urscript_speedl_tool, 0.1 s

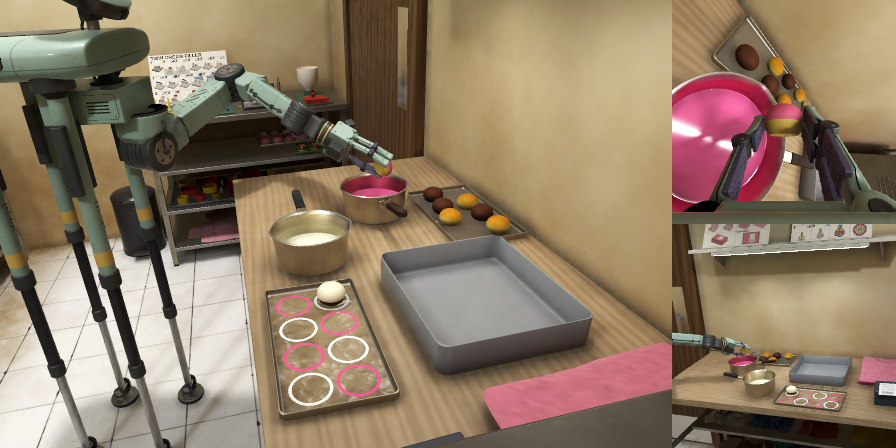R 92 418 1209, 84 49 -25, 32 -80 -51, 47. Base. Camera 556, -2 43 90, 100 5 0

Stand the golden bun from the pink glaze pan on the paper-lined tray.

speedl(in_tool([-0.083, 0.069, 0.012, 0.04, 0.20, 1.46]), a=5)
rq_move(158)
set_base([0.000, 0.000, 0.00])
